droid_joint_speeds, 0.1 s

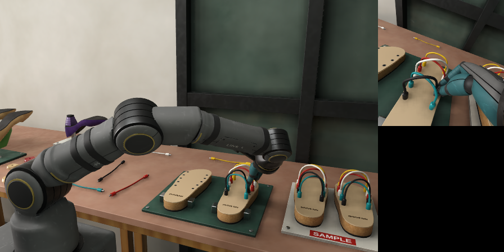R joints 83 53 40 66 14 62 -47, 428 -368 73, 6 45 -89, 99 -14 0, 0, tips 10 37 105, 14 45 106, 5 37 55. Torso joints 429. Base. Camera -371 -529 454, 89 38 -26, 39 -92 -1

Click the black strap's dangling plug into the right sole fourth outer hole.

[-0.08, 0.11, -0.04, -0.19, -0.03, 0.06, 0.02, 1.00, 0.000, 0.000, 0.000, 0.000, 0.000, 0.000, 0.000, 0.005, 0.013, 0.000, 0.000, 0.000, 0.00]
